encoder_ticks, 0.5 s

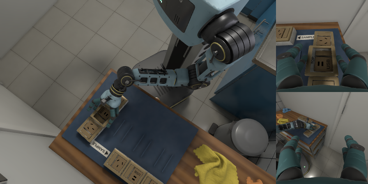R joints -11 43 53 133 -71 93 -121, 359 -300 408, 52 70 -49, 82 -57 5, 112, tips 19 -66 131, 19 66 131, -19 66 131, -19 -66 131. L joints -3 1 -28 104 -40 -66 143, 518 143 90, 75 27 -60, 34 -94 1, 98, tips 19 57 131, 19 -57 131, -19 -48 133, -19 48 133. Torso joints 736. Base. Camera 463 343 987, -15 -23 -96, -86 51 2
1928,2532,2656,3565,1239,3111,674,112,19,-66,131,19,66,131,-19,66,131,-19,-66,131,2019,2060,1729,3236,1589,1297,3673,98,19,57,131,19,-57,131,-19,-48,133,-19,48,133,736,0,0,2048

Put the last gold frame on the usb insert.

1928,2532,2656,3565,1239,3111,674,112,19,-66,131,19,66,131,-19,66,131,-19,-66,131,2024,2052,1723,3216,1580,1308,3681,98,19,57,131,19,-57,131,-19,-34,133,-19,34,134,736,0,0,2048
